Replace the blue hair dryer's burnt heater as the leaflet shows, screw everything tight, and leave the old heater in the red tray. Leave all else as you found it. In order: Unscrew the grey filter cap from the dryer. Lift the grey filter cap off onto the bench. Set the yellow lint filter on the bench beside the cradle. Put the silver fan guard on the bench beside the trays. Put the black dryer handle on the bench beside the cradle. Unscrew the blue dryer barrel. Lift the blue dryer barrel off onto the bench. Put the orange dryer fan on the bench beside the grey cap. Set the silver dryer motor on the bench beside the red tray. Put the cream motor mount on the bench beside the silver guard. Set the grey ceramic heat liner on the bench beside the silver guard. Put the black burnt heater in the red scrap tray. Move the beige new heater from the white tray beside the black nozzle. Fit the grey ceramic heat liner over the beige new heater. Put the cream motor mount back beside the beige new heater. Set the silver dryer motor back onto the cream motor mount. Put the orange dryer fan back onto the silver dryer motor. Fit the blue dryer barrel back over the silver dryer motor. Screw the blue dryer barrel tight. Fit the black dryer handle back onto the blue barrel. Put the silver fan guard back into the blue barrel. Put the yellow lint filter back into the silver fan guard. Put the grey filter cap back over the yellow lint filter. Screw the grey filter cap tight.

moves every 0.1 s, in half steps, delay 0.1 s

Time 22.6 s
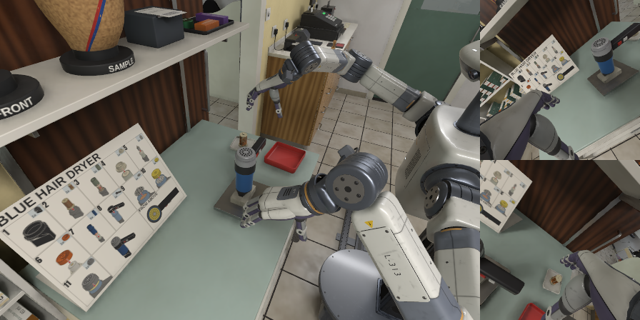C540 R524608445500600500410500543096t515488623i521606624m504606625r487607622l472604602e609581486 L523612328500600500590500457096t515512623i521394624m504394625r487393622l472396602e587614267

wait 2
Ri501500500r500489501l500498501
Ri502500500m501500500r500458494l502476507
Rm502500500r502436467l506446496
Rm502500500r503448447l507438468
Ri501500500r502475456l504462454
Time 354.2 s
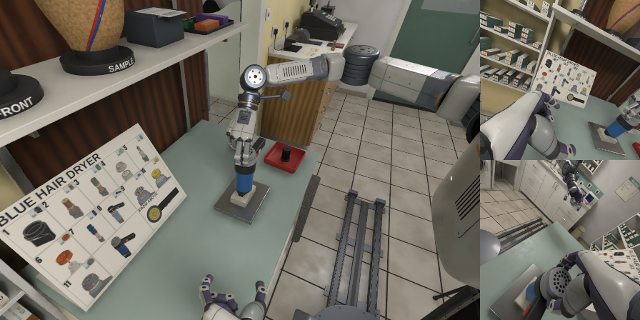C540 R508621398501600501464502407060t515510624i524585625m506585625r490541557l479541552e592563439 L501614298509550586599500490052t515499624i515408625m506457575r490460566l478461559e571585188

R500500500500586503500t504541490i498480498m500479495e539428517
R500500500500578500500t505549484i497475496m500475493
R500500500500574500500t505547485i498476496m500476493r500501499
R500500500500570500500t504545486i497477496m500477494e497438485
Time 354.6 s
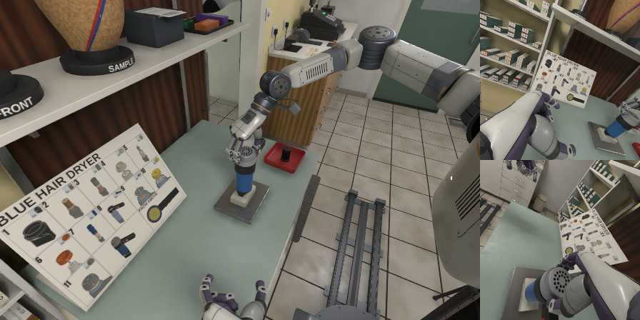C540 R508621398500600501417500444058t515511624i524584625m506584625r490542557l478542552e600551443 L501614298509550586599500490052t515499624i515408625m506457575r490460566l478461559e571585188

R502500499500568500500t504540489i497479497m500480495l500500499e496470491
R500500500500574500500t503532493i497484498m500484497e492500496
R497500500500582500500t502523496i498488499m501488498r500501499
R497500500500590500500t502515498i499492500m501492499
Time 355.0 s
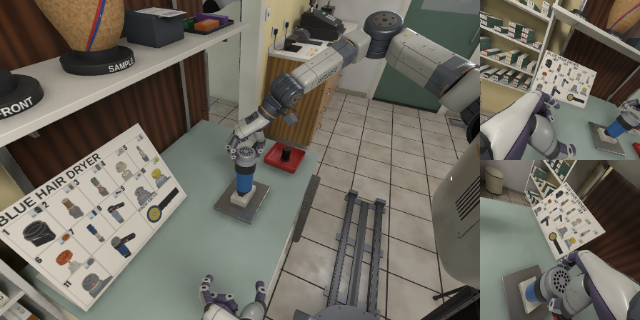C540 R508621398500600501401500487058t515511624i524584625m505584625r490543556l478542551e600544441 L501614298509550586599500490052t515499624i515408625m506457575r490460566l478461559e571585188

R499500498500602500500t501512499i499494500m501494499
R499500498500612500500t501511500i499495500e434496451
R497500500500618500500t501517499i498492500m500491499r499499501
R498500501500620500500t503528496i498486499m500486498l501500501e418502428
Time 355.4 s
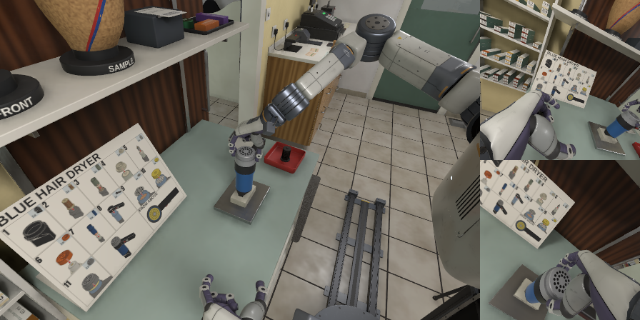C540 R508621398500600500413500550060t515510624i524584626m506584625r490544556l478542551e591545436 L501614298509550586599500490052t515499624i515408625m506457575r490460566l478461559e571585188

R500500500500622500500t505543488i498479497m500478495
R500500500500620500500t506553481i497473495m500473492e428516426
R500500500500622500500m500474492
R500500500500620497500t505548484i497475495m500475493r500500499
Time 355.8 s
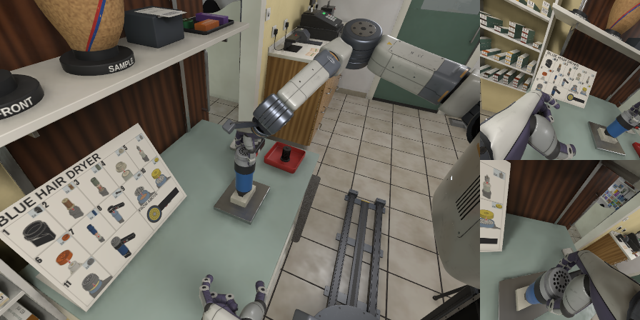C540 R508621398499600500474500597057t515511624i524584626m506583625r489543557l478542551e577547423 L501614298509550586599500490052t515499624i515408625m506457575r490460566l478461559e571585188

R502500499499622498500t504541488i498479497m500479495l500500499e447540432
R502502499499618498500t503533493i498483498m501483497e457534435
R502502499500614500500t502525496i498488499m501488498r500501499e462520436
R500502500500606500500t502518498i498491500m501491499e470520443
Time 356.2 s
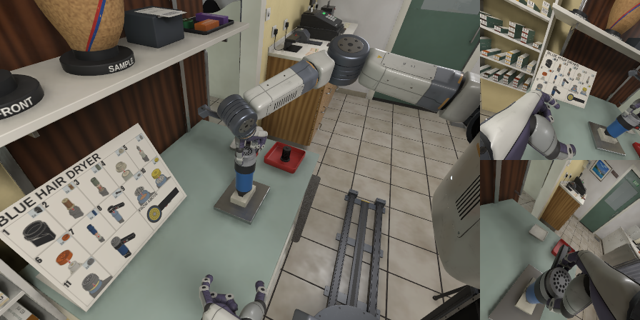C540 R508621398500600500550500586057t515511624i524584626m505584625r490543556l478542551e567553410 L501614298509550586599500490052t515499624i515408625m506457575r490460566l478461559e571585188

R500500500500588500500t502514499i498493500m501493499e478512455
R498500501500568500500t501509500i499496500m501496500e482504461
R498500501500538500500t500503500i500499500m500499500
Rt500499500i500501500m500501500
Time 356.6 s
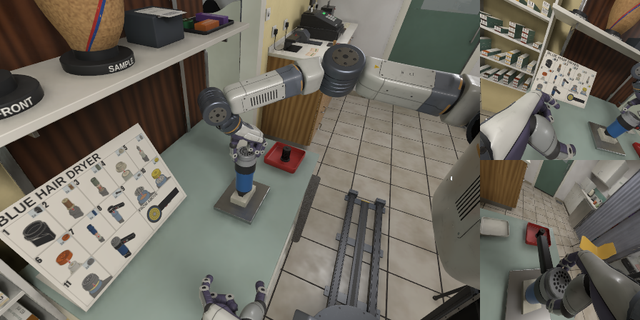C540 R508621398500600500591499542060t515509625i524584626m506584626r490544556l478542551e562556401 L501614298509550586599500490052t515499624i515408625m506457575r490460566l478461559e571585188

Rt500498500i500503500m500503500
Rt501495500i500505500m500505500r500499501
Rt501490499i500510499m500510499r500498503l500500503
Rt501494499i499506499m500506499r501496505l500499503
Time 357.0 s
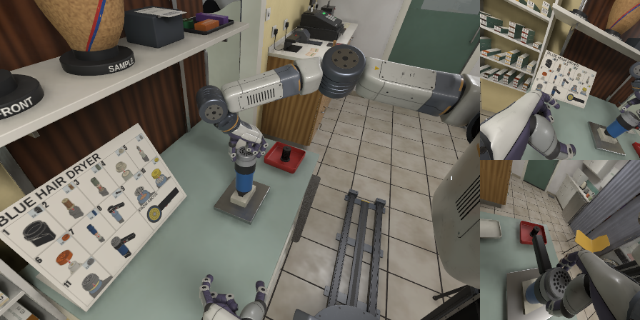C540 R508621398500600500593500536065t514507625i524587626m506587626r490543556l478542551e562556399 L501614298509550586599500490052t515499624i515408625m506457575r490460566l478461559e571585188

Rt500498500i499500500m500501500r500498506l501498506
Rt500502500m500497500r500499503l501499503
Rr500500502
Rt500502500i500499500r500500502l500500502
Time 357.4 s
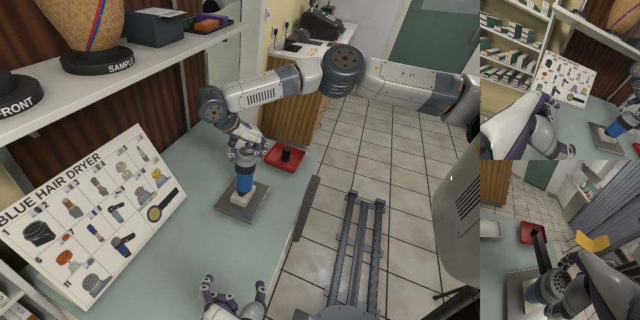C540 R508621398500600500593500536075t515501624i524591625m506592625r490540562l478540556e562556399 L501614298509550586599500490052t515499624i515408625m506457575r490460566l478461559e571585188

hold
Rr500500502
Rr500500502l500500502
R500500500500486500500r500500502
R500500500500462500500
R500500500500432500500
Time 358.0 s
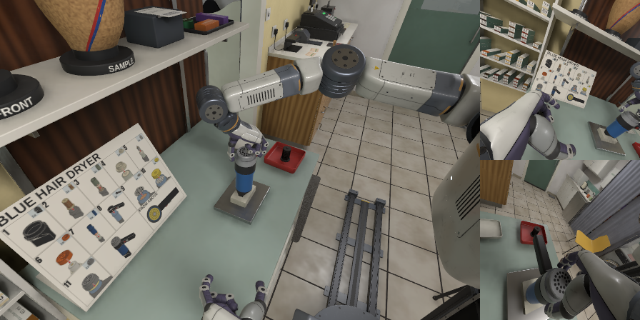C540 R508621398500600500592500538072t515503624i524590626m506590625r490540565l478540559e562555400 L501614298509550586599500490052t515499624i515408625m506457575r490460566l478461559e571585188

R502500499500410500500l501499501e521450529
R502500499500396500500
R500498500500388500500
R500500500500384500500
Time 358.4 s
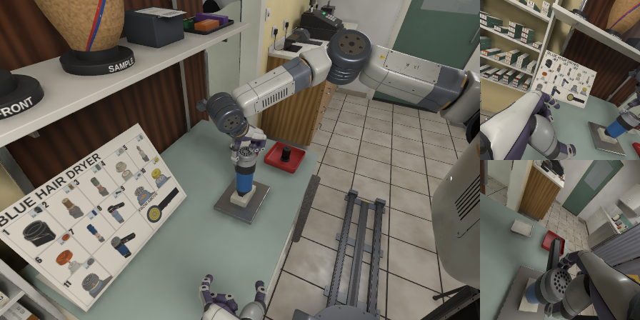C540 R508621398500600500559500580072t515503624i524590626m506590625r490540566l479539560e565547405 L501614298509550586599500490052t515499624i515408625m506457575r490460566l478461559e571585188

R501500502500384500500e548470569
R503500500500386500500
R500500500500384500500
R502500499500384500500e567478570
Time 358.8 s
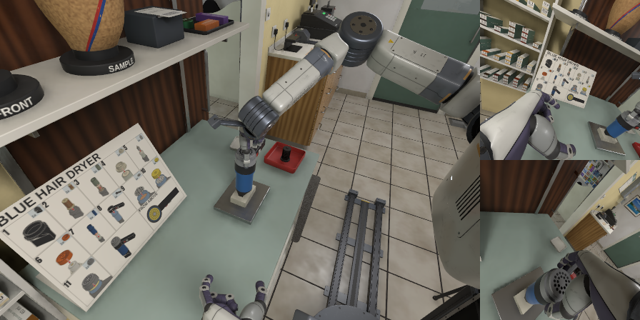C540 R508621398500600500487500599072t515503624i524590626m506590625r490540566l479539560e574541417 L501614298509550586599500490052t515499624i515408625m506457575r490460566l478461559e571584188

R502500499500384500500
R502500499500386500500e575492567
R500500500500384500500
R500500503500392500500e565502550
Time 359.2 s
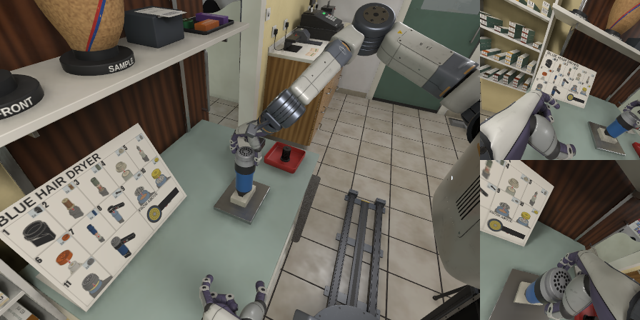C540 R508621398500600500421500562072t515503624i524590626m506590625r490540566l479539560e587538430 L501614298509550586599500490052t515499624i515408625m506457575r490460566l478461559e571585188

R500500503500404500500
R500500503498414501500
R498500501497424500500
R497500502498430501500
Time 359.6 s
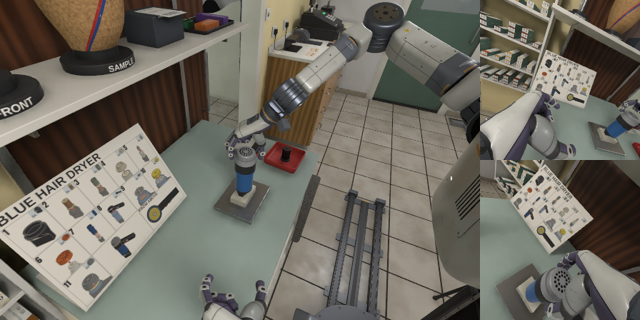C540 R508621398500600501400500500072t515503624i524590626m506590625r490540566l479539560e597539438 L501614298509550586599500490052t515499624i515408625m506457575r490460566l478461559e571585188

R496498501500432500500e517564527
R498500501501432502500e514596530
R501502502500426500500e509614523
R502502503500420500500e492616506 Le498500501
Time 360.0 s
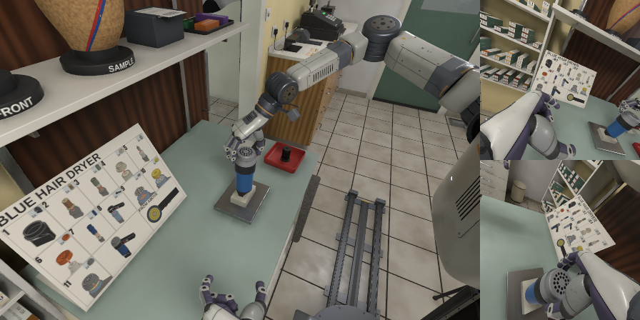C540 R508621398500600500410500456072t515503624i524590626m506590625r490540566l479539560e600549443 L501614298509550586599500490052t515499624i515408625m506457575r490460566l478461559e571585188

R501502502500410500500e471604486
R498502501500398500500
R499500498500390500500
R498498497500388500500
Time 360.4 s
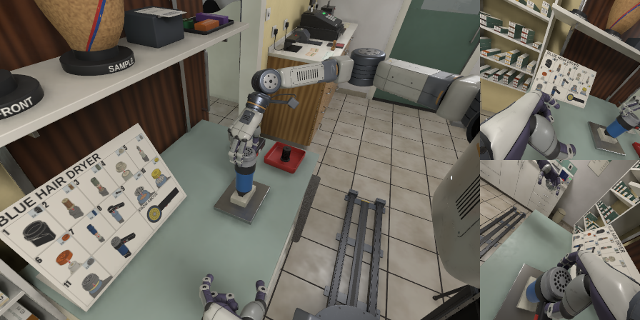C540 R508621399500600500449500414072t515503624i524590626m506590625r490540566l479539560e596568441 L501614298509550586599500490052t515499624i515408625m506457575r490460566l478461559e571584188

R499498498501398502500e418498433
R499498498501416502500
R500498500503442500500t500512500i500490500m500489500
R502500499502470499500t500513500i500489500m500488500
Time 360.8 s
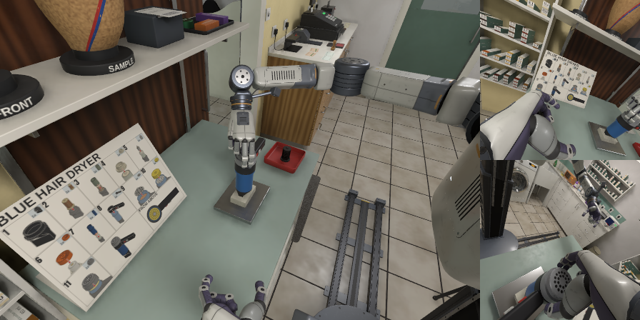C540 R508621398499600500513500401072t515503624i524590626m506590625r490540566l479539560e581570429 L501615298509550586599500490052t515499624i515408625m506457575r490460566l478461559e571585188

R501500502t500512500i500489500m500488500
Rt500507500i500498500m500498500l500500499
Rt501528496i499489499m500489497r500500498l500500498
Rt504547487i498479497m500480494r500500497l501500497
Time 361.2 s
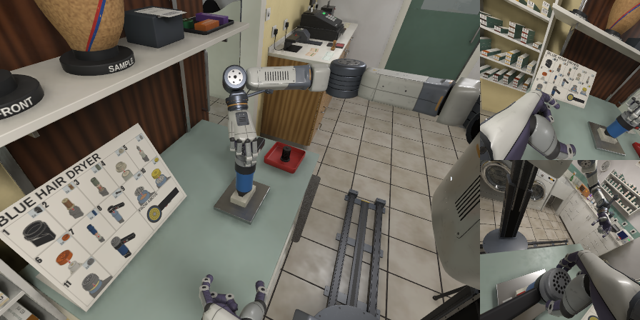C540 R508621398500600500526500403060t515508624i524583626m506583626r490540566l479539560e578570426 L501614298509550586599500490052t515499624i515408625m506457575r490460566l478461559e571585188

R498502501500512500500t505552482i498474495m500475492
R500502500500536500500t505552482i498471494m500473492r500500497l501501497
R501502502500566500500r500500497
R501502502500592500500t505552481i497471494l500500498e581496570
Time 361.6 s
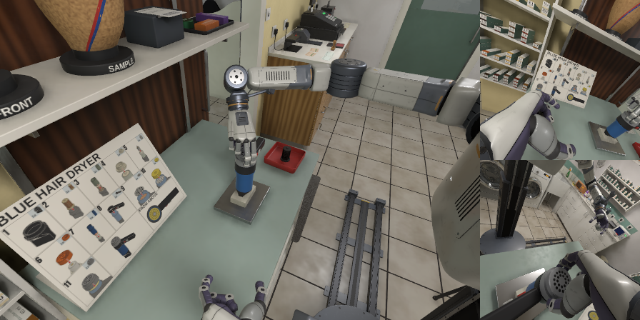C540 R508621398500600500517500401057t515511624i525584626m506583625r490540563l479539557e580570428 L501614298509550586599500490052t515499624i515408625m506457575r490460566l478461559e571585188

R501502502500608500500t506552481r500500497l500500498
R500502500498610501500
R500502500498606501500t507550482i496473494r500501497l500501498e571458548
R500502500500594503500t507549484i496473495m499474493l500501498
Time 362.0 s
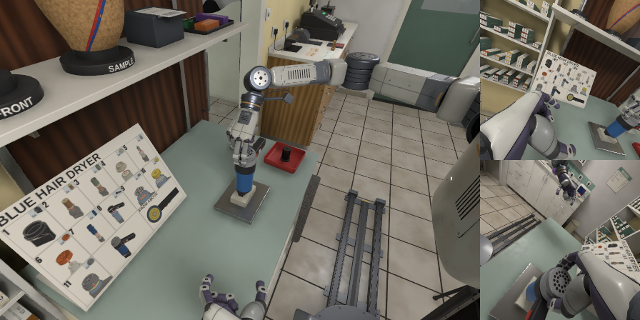C540 R508621398500600501453501412057t514511624i525583626m507583625r490540559l479540554e595568440 L501614298509550586599500490052t515499624i515408625m506457575r490460566l478461559e571585188

R500502500500586500500t507548484i497474495m499475493
R500502497500582500500t507547485i497475495r499501499l500501498
R500502500500578500500m499476493e504450499
R502502499498576501500t506546486i497475496r500501499l500501499e495454493
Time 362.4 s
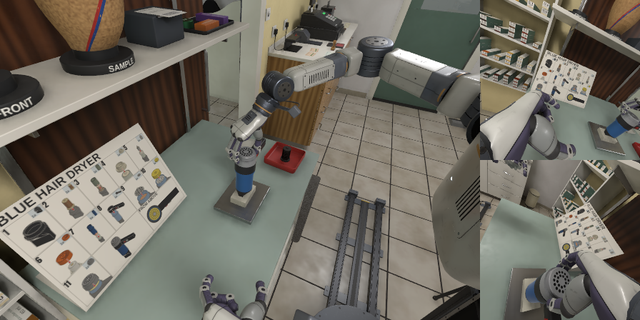C540 R508621398500600501412501453057t515511625i524583625m506583625r490541557l479541552e602559445 L501614298509550586599500490052t515499624i515408625m506457575r490460566l478461559e571585188

R500502500498576501500
R499502498500582500500t504547485r500501499
R497502500500596500500e457494474
R497502500500608500500t504548484i498474495r499501499
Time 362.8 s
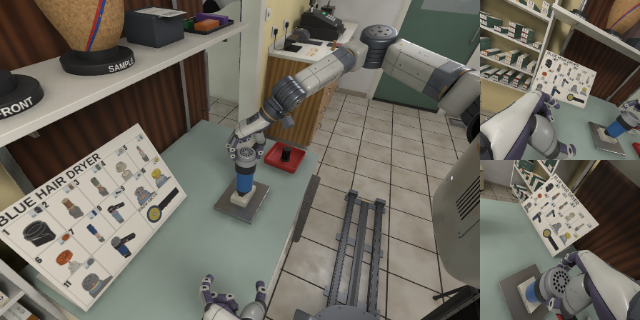C540 R508621398500600500400500501057t516511625i523584625m505583625r490542556l478542551e600552443 L501614298509550586599500490052t515499624i515408625m506457575r490460566l478461559e571584188

R497502500500618500500e428496450
R497502500500622500500
R497502500500622500500e416506430
R498502501502612499500
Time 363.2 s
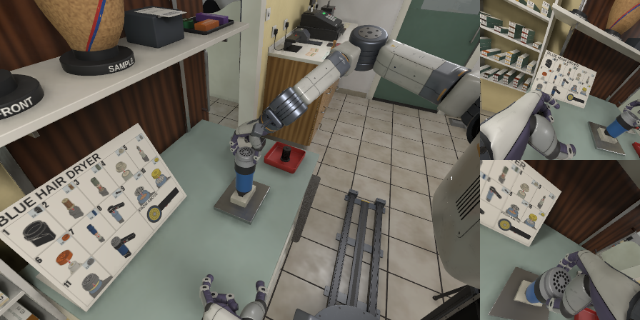C540 R508621398500600499427500568057t516511625i523584625m505583625r489543556l478542551e588552435 L501614298509550586599500490052t515499624i515408625m506457575r490460566l478461559e571585188

R500502500502592499500
R500500500502570499500
R500500500502540499500
hold
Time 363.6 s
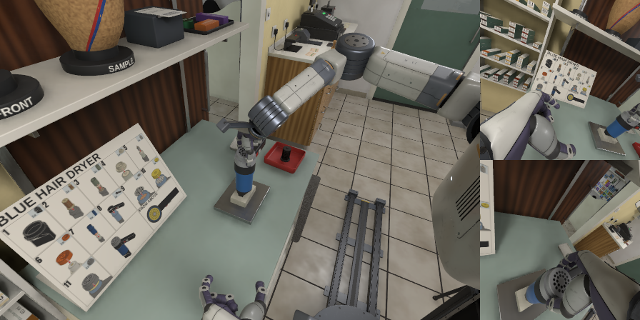C540 R508621398499600500481500598057t516511625i523584625m505583625r489543556l478542551e577555424 L501614298509550586599500490052t515499624i515408625m506457575r490460566l478461559e571585188

hold
R501500502500508500500t503548484
R500502500500518500500
R500502500502524499500
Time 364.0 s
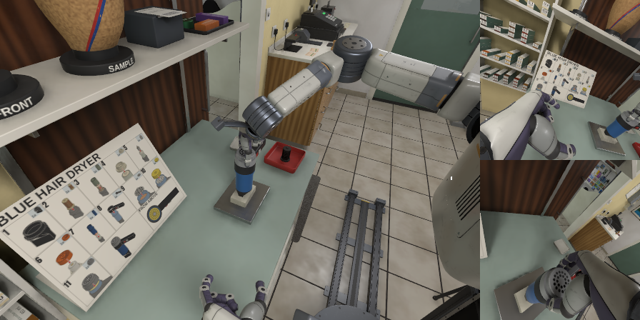C540 R508621398500600500489500599057t516511625i523583625m505583625r489543556l478542551e575555422 L501614298509550586599500490052t515499624i515408625m506457575r490460566l478461559e571585188

R500502500502524499500e488500484
R500500500502524499500
R500500500501524502500t505547485
R501500502501524502500
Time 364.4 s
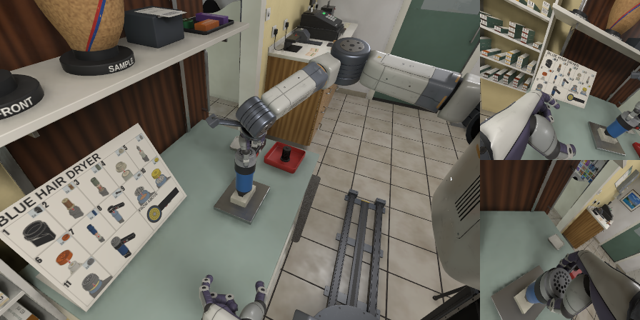C540 R508621398500600500505500600057t514511624i523583625m505583625r489543556l478542551e573556420 L501614298509550586599500490052t515499624i515408625m506457575r490460566l478461559e571585188

R501500502500524500500
R500500500502522499500
R500502500502522499500
R500502500500524500500e487494482
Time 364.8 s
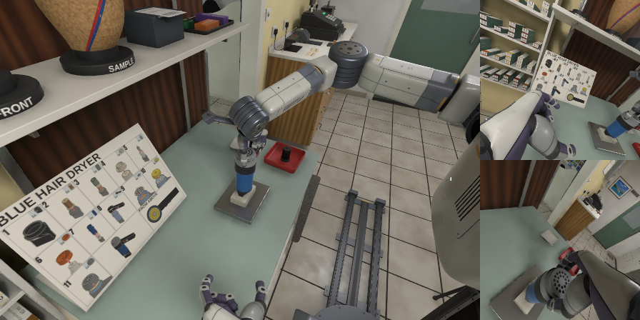C540 R508621398500600500520500598057t514511624i523583625m505583625r489543556l478542551e571558417 L501614298509550586599500490052t515499624i515408625m506457575r490460566l478461559e571585188

R501500502500524500500e490482483
R500500500500524500500t509547486i498476496
R500500500502524499500
R500500500500526500500t511546486i497477496m500477494
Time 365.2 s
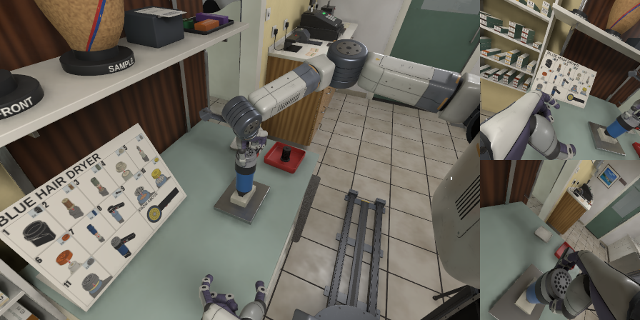C540 R508621398500600500535500594057t510511624i524582625m506583625r489543556l478542551e569556414 L501614298509550586599500490052t515499624i515408625m506457575r490460566l478461559e571585188

R500500500500524500500e491496484
R501500502500520500500t513545487m499477494
R500500500500514500500e494488487
R502500499500512500500t517544488i496478497
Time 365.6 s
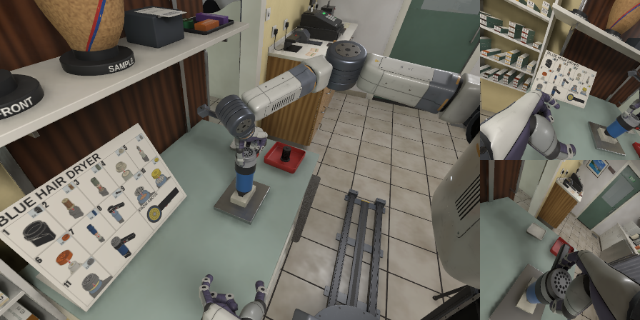C540 R508621398500600500547500588057t508511624i525582625m508584625r489543556l478542551e568556411 L501614298509550586599500490052t515499624i515408625m506457575r490460566l478461559e571585188

R502500499500512500500
R500500500500498500500t519543488
Rt520544487
hold
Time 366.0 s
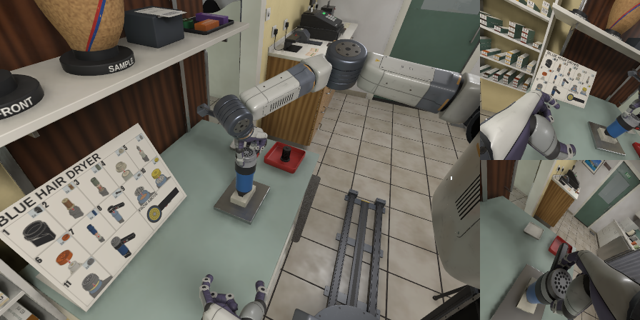C540 R508621398500600500549500587057t507511624i526582626m508584625r489543556l478542551e567555411 L501614298509550586599500490052t515499624i515408625m506457575r490460566l478461559e571584188

Rt520544487i495478496m497477494
hold
Rt513528495i497486498m498486497
Rt502505500i500498500m501497500
Rt500498500i501502500m501502500
Rt501497500i500504500m501504500
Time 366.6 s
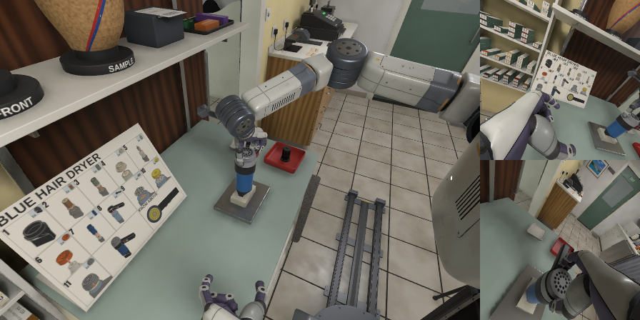C540 R508621398500600500546500589058t509510624i525582626m507584625r489543556l478542551e568555411 L501614298509550586599500490052t515499624i515408625m506457575r490460566l478461559e571584188

R500498500t502491499i500508500m500508500r500499501l500499501
R500498500t505488500i499512500m499512500r501497503
Rt505493500i499506500m499506500r500498506l501498505
Rt504500501i498500500m499499500l501499504
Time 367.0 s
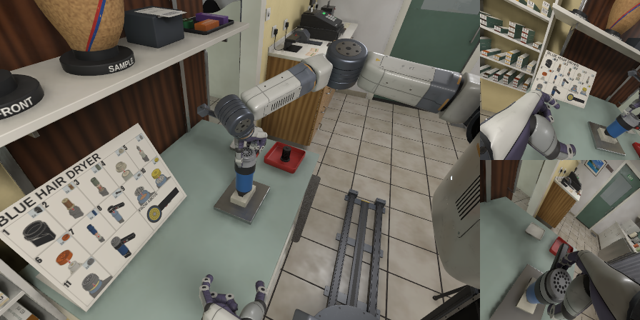C540 R508621398500600500548500588075t510501624i526591626m508592626r490541557l478541551e567555411 L501614298509550586599500490052t515499624i515408625m506457575r490460566l478461559e571584188

Rr500500503l501498504
Rt501503501r500500502l501498503
Rt501502500r500500502l501499503
Rr500500502
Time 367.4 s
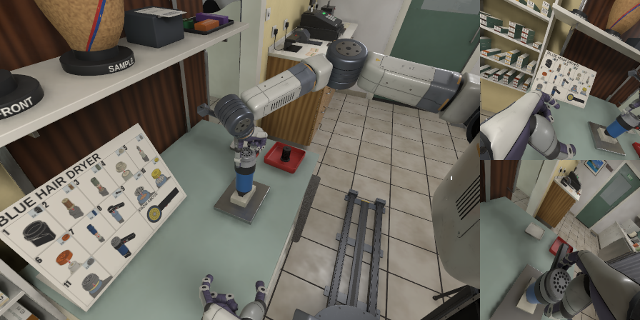C540 R508621398500600500548500588075t515502625i524591626m507591626r490540563l479538557e567555411 L501614298509550586599500490052t515499624i515408625m506457575r490460566l478461559e571584188

Rr500500502
Rr500500502l500501501
Rr500500502
R500498500
R500492500l500500501
R500474500
R503458500500498500500t500492500i500508500m499508500e506464501
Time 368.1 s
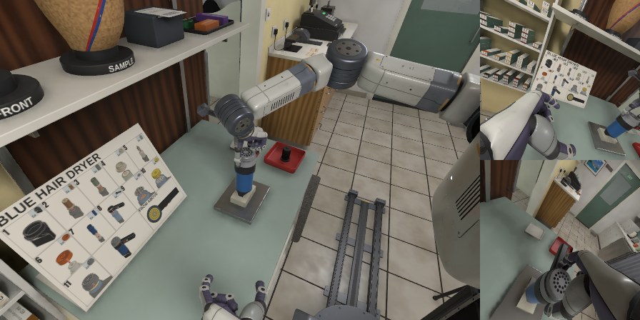C540 R508621398500600500548500588074t515502624i524591626m507591626r490540566l479539559e567555411 L501614298509550586599500490052t515499624i515408625m506457575r490460566l478461559e571584188

R508446501500492500500e512442504
R522444504500482500500e524434517
R542442507500466500500e543432540
R557446511500454500500e561422552
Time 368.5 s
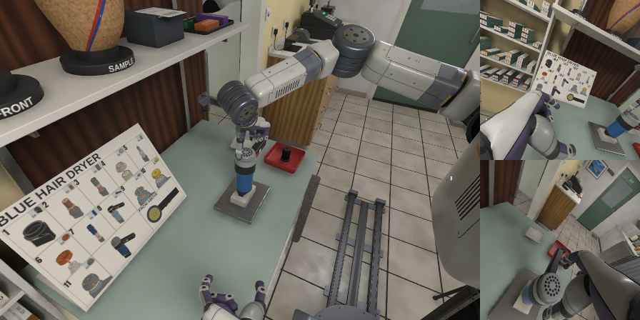C540 R509612398500600500544500590089t515495624i524599626m506599626r490540566l479539560e570546412 L501614298509550586599500490052t515499624i515408625m506457575r490460566l478461559e571585188

R569452515499444498500e572422557
R572458515499442498500e582434560
R574462514499442498500
R570468512500442500500
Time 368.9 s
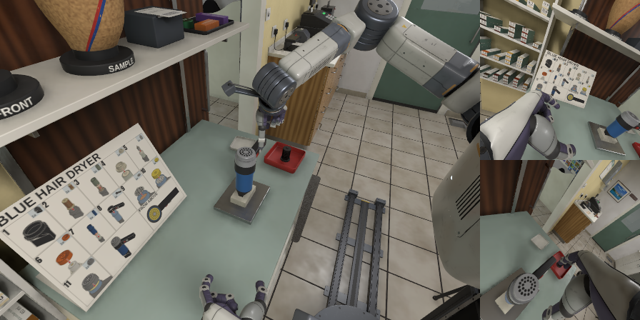C540 R521602401500600500511500599090t515494624i524599626m506599626r490540566l479539560e583532423 L501614298509550586599500490052t515499624i515408625m506457575r490460566l478461559e571584188

R561474511500448500500
R550484509500458500500
R532492507500474497500
R517500503500484497500
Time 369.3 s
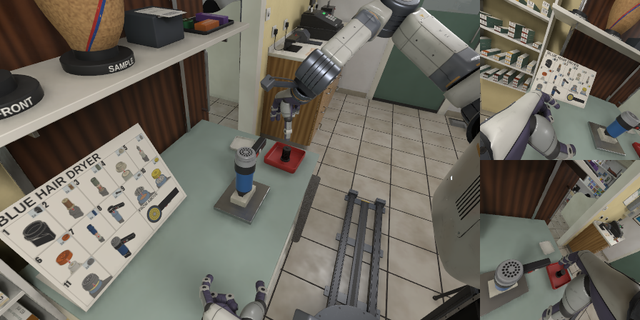C540 R534597403499600500476500597090t515494624i524599626m506599626r490540566l479539560e598527434 L501614298509550586599500490052t515499624i515408625m506457575r490460566l478461559e571584188

R506502501
hold
hold
hold
